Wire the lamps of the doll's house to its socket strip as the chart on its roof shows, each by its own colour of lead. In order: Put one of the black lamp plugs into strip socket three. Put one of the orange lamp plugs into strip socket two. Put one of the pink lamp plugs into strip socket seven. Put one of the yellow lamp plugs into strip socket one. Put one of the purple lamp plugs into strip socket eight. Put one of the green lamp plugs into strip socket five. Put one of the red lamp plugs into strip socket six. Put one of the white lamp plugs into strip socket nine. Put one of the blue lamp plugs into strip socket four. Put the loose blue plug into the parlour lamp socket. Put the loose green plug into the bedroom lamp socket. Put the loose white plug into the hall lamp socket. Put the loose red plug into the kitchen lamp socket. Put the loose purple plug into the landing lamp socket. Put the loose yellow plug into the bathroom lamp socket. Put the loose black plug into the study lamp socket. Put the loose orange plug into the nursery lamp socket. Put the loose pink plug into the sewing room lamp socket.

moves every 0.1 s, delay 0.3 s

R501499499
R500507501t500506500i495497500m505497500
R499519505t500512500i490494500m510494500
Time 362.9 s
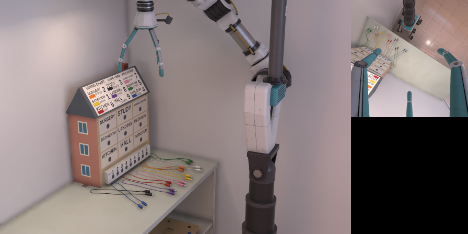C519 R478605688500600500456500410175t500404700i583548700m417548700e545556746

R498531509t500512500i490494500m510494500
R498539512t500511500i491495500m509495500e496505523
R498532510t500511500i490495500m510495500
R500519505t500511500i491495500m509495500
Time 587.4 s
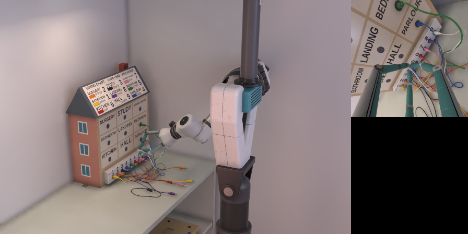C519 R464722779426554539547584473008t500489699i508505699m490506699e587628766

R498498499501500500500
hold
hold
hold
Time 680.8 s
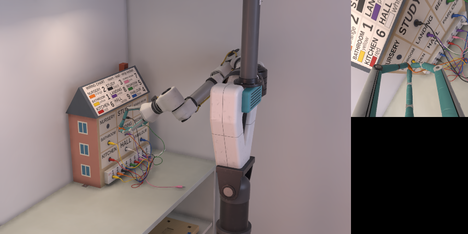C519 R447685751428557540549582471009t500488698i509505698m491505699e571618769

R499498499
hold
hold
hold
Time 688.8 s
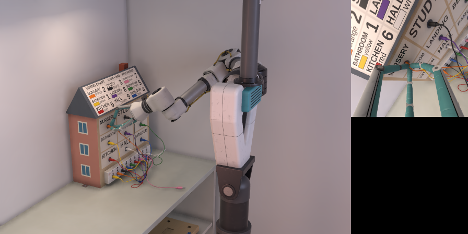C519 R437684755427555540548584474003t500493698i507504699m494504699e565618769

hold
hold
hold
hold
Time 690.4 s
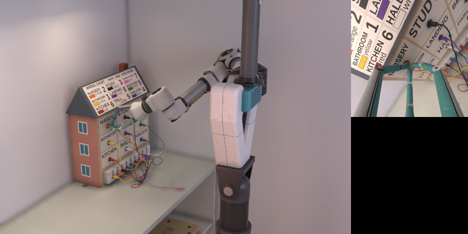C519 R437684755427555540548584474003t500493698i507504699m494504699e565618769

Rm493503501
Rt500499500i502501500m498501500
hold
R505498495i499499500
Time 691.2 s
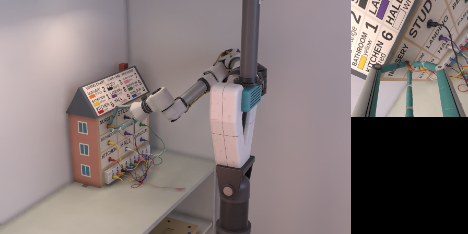C519 R437684755427555540548584474021t500484700i514508699m485508700e565618769

R546512481485511499500
R541515483475518498500
R534516486469524497500e514496499
R529516488467528496500
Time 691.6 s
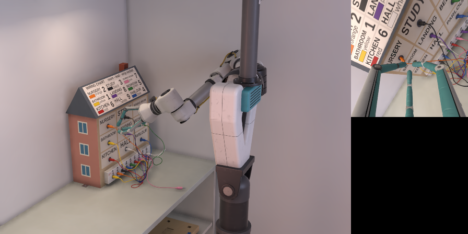C519 R448685750427556540548583471020t500484700i514508699m486508700e573619768

R526516489468531495500
R526518490470533495500
R525519491472535494500
R525520492474536493500
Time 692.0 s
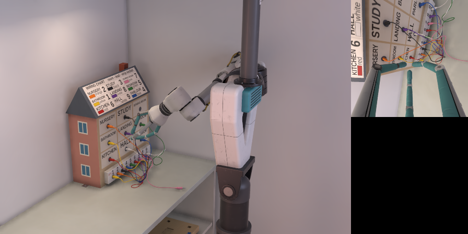C519 R462692745439570536537566434019t500484700i514508699m486508700e578619768

R524521492476537492500
R524523493478538492500e494496501
R523523493480539491500e492496501
R522524495482540490500
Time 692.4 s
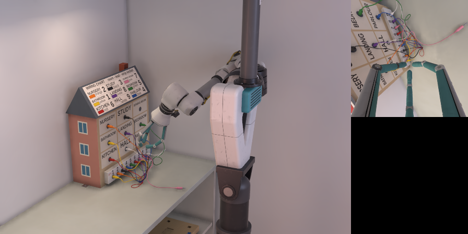C519 R472700742457585530505535407019t500484700i514508699m486508700e577619768

R521524495485541489500
R520525495487542488500
R520525496490543487500
R519525496492543487500
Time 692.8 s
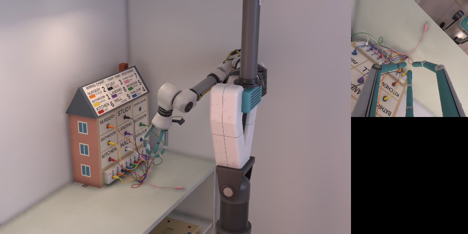C519 R482710739479595521462512408019t500484700i514508699m486508700e573618769

R518525497495543486500
R516526497497543485500e474507497
R515526499500543483500
R515527499502539484500
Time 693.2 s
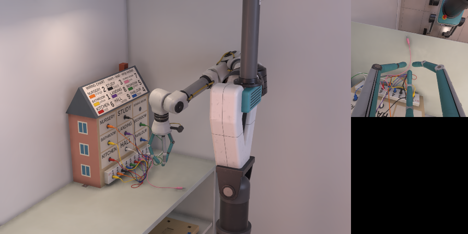C519 R490719738503599512422510438019t500484700i514508699m486508700e566620768

R515527500503532486500
R514526500502522490500
R512522501
R509517502501504498500
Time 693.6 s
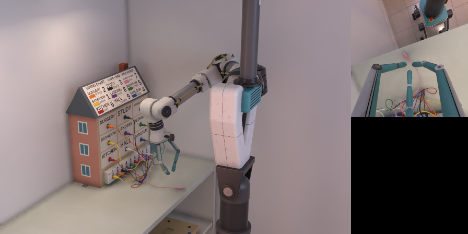C519 R497729737526597503405526484019t500484700i514508699m486508700e557624767

R505510501
R503505500
hold
hold
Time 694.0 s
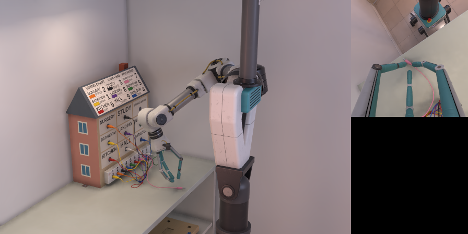C519 R502738737535594498406535504019t500484700i514508699m486508700e554628766

hold
hold
hold
hold
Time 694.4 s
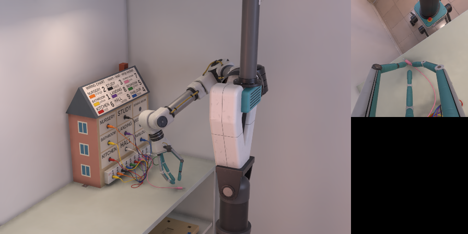C519 R503739738535594499406535504019t500484700i514508699m486508700e554628766

hold
R504508500500500501500
R508516500500499501500
R510520500
R507517499
R504512499
R502507498e500500500
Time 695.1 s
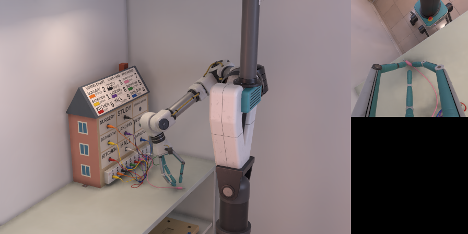C519 R504743738534594499406534503019t500484700i514508699m486508700e555629766

R502503499
R503500499
R504500499
R505500499
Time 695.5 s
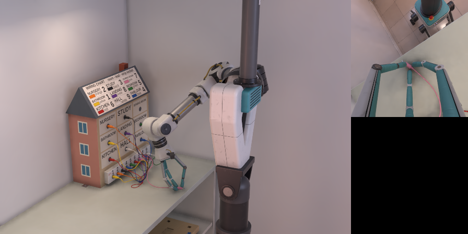C519 R506747738534594499406534503019t500484700i514508699m486508699e555631766

hold
hold
Rm499500500
Ri501501500
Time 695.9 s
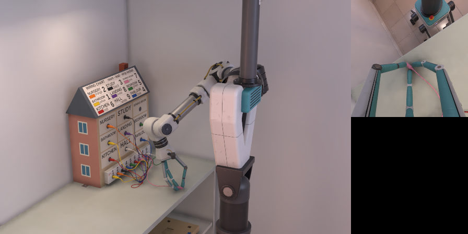C519 R506747738534594499406534503019t500484699i514508699m487508699e555631766

hold
Ri498499500m502499500
Ri496498500m504498500
R502500498
Ri496498500m504498500
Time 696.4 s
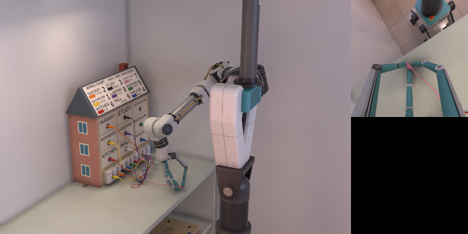C519 R507747738534594499406534503019t500484699i514508699m486508699e556631766

Ri500499500m504498500
R503500499t500501499i498499499m502499499
R503499499t500506498i493496497m506496497
R503498499t500507498i490495496m507495496
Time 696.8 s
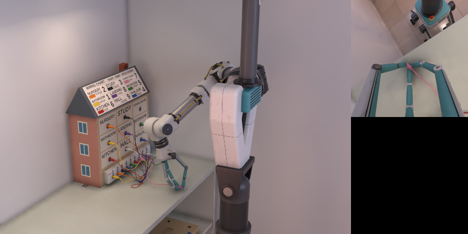C519 R507747738534594499406534503014t500484699i510506700m490506700e556631766

R502496498m508495497
R501493498t500506498i489494496m510494496
R501490498t500508498i488493496m511494496
R502486499i487494495m513494495
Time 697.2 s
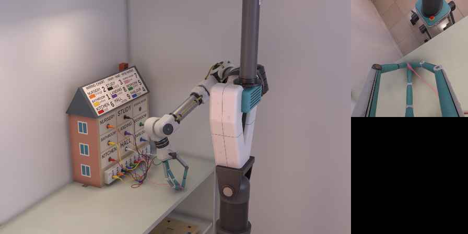C519 R508747738534594499406534503011t500486698i510506699m491505699e556631766

R503484499i487494495m514495495
R502487499
Rm515495495
Ri486495495
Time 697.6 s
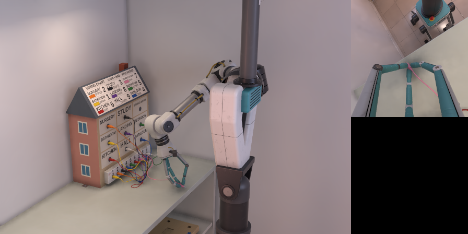C519 R508744738534594499406534503008t500488698i509504699m491504699e558630767

Rm514496495
hold
R501497498i486496495
R501490499i487496495m513496495
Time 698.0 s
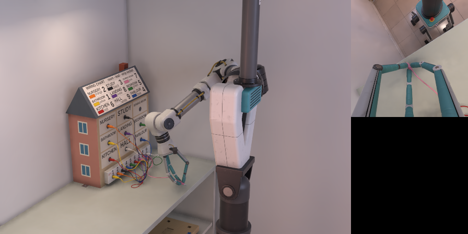C519 R508742738534594499406534503008t500489698i509504699m491504699e559628767

R500480500t500505499m513497495
R500466504500498501500t500504499
R499455508499493503500i487496495
R499449514499485506500
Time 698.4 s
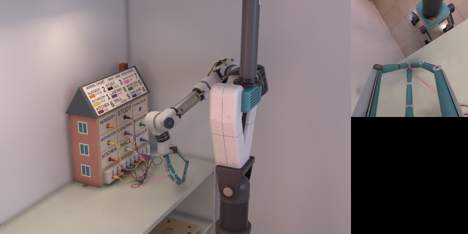C519 R509740738534594499406534503008t500489698i509505699m491504699e559628767

R499448519499476508500e533477503
R498452523500469509500t500503499
R497458524502464509500i487496495m514497495
R496463525504461507500
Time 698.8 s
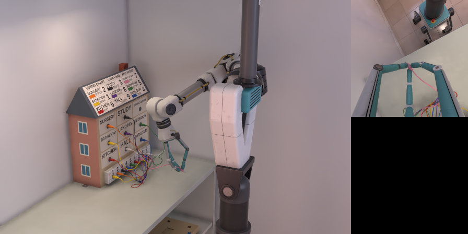C519 R508725742529596502405529492008t500489698i509505699m491505699e566623768

R495467527507460505500
R494470528511460503500i487497495
R493472529515460501500
R493474529520460500500i486497495
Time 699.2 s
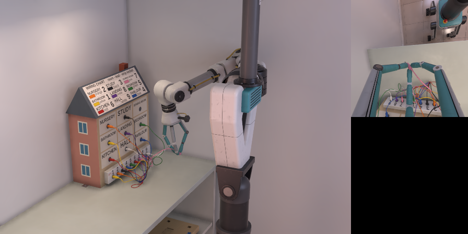C519 R506710752515598514415520451008t500489698i509505699m491505699e578617768

R493477529523460500500t500502499
R493480529526461500500
R493481530528461500500
R493484530529461501500
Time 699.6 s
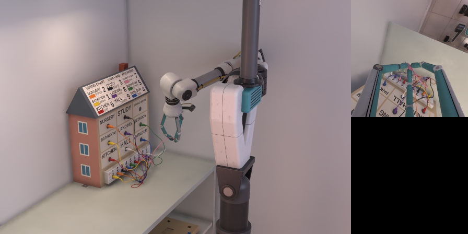C519 R502701765501593536447531421009t500489698i509506699m491505699e585616767

R492485531528462502500t500502500
R492487531526462502500
R491488532524463500500m514497495
R490489531521463497500
